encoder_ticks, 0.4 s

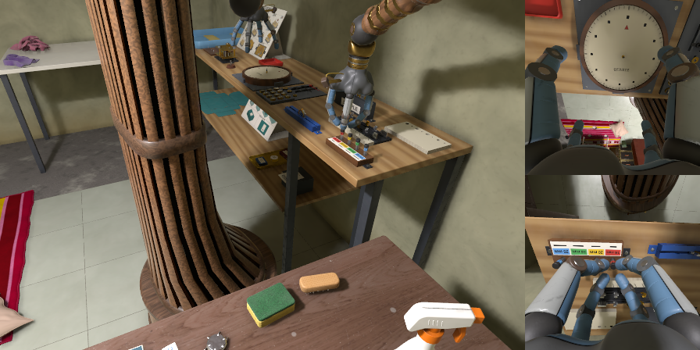R joints 70 68 -138 114 48 -60 26, 406 -292 984, -4 5 -100, 79 62 0, 22, tips 0 -21 179, 21 0 179, 0 21 178, -21 0 179. L joints -36 31 85 101 -32 -102 74, 550 460 1071, 0 0 -100, 64 -77 0, 195, tips 0 110 179, 110 0 179, 0 -110 179, -110 0 179. Torso joints 710. Base. Camera -394 -981 1447, 47 69 -55, 82 -57 0
2849,2819,478,3344,2597,1367,2341,22,0,-21,179,21,0,179,0,21,178,-21,0,179,1637,2404,3018,3193,1687,892,2895,195,0,110,179,110,0,179,0,-110,179,-110,0,179,710,0,0,2048

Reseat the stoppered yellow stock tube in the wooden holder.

2879,2832,464,3356,2561,1360,2363,24,0,-22,179,22,0,179,0,22,179,-21,0,179,1637,2404,3018,3193,1687,893,2895,195,0,110,179,110,0,179,0,-110,179,-110,0,179,710,0,0,2048
